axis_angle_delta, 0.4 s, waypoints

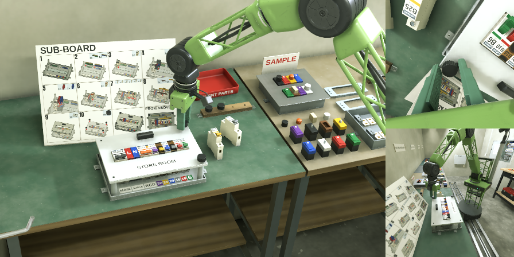R 914 7 79, 0 0 -100, -18 98 0, 31. Base. Camera 176 1213 1165, 40 -68 -61, -84 -54 5

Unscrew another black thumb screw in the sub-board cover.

position: 0.0 0.0 0.1; rotation: 0.00 0.00 1.00 12.5; gripper: 1.0
base: 0.0 0.0 0.0
